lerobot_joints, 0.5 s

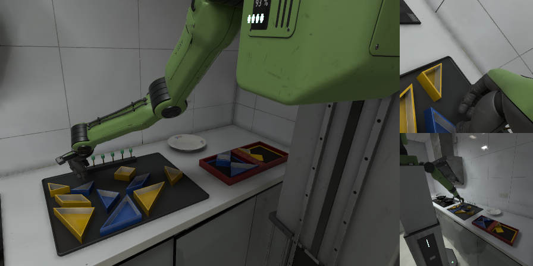R joints 3 40 52 -50 61, 350 -625 66, -19 -12 -97, 41 -91 3, 13, tips 15 33 124, 23 61 125, 7 61 125, -10 40 66. Torso joints 909. Base. Camera 319 233 550, -41 -84 -36, -91 42 6
{"j1.pos": 3.5, "j2.pos": 39.9, "j3.pos": 52.5, "j4.pos": -49.6, "j5.pos": 61.3, "grip.pos": 13, "thumb_x.pos": 15.0, "thumb_y.pos": 32.8, "thumb_z.pos": 124.4, "index_x.pos": 23.3, "index_y.pos": 60.5, "index_z.pos": 125.3, "middle_x.pos": 6.6, "middle_y.pos": 60.8, "middle_z.pos": 124.8, "ring_x.pos": -9.9, "ring_y.pos": 40.0, "ring_z.pos": 65.7, "t1.pos": 909.4, "forward.pos": 0.0, "left.pos": 0.0, "turn_left.pos": 0.0}

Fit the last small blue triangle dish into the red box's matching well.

{"j1.pos": 12.0, "j2.pos": 36.8, "j3.pos": 35.0, "j4.pos": -39.0, "j5.pos": 56.0, "grip.pos": 13, "thumb_x.pos": 15.0, "thumb_y.pos": 32.6, "thumb_z.pos": 124.5, "index_x.pos": 23.2, "index_y.pos": 59.8, "index_z.pos": 125.3, "middle_x.pos": 6.6, "middle_y.pos": 60.2, "middle_z.pos": 124.8, "ring_x.pos": -9.9, "ring_y.pos": 40.0, "ring_z.pos": 65.8, "t1.pos": 909.5, "forward.pos": 0.0, "left.pos": 0.0, "turn_left.pos": 0.0}
